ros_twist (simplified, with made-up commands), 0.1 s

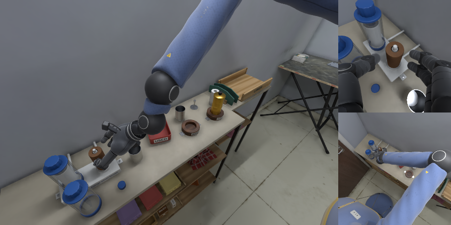R 729 167 145, 56 49 -67, 66 -75 0, 63, tips 0 -44 177, 15 42 178, -15 42 178. Base. Camera 332 200 620, 55 -50 -68, -68 -73 -1

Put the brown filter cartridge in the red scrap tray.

twist: {linear: {x: 0.053, y: 0.058, z: -0.063}, angular: {x: 0.00, y: 0.00, z: 0.00}}
gripper: {position: 0.064}
thumb: {thumb_x: 0.000, thumb_y: 0.000, thumb_z: 0.000}
index: {index_x: 0.000, index_y: 0.000, index_z: 0.000}
middle: {middle_x: 0.000, middle_y: 0.000, middle_z: 0.000}
cmd_vel: {linear: {x: 0.000, y: 0.000}, angular: {z: 0.00}}
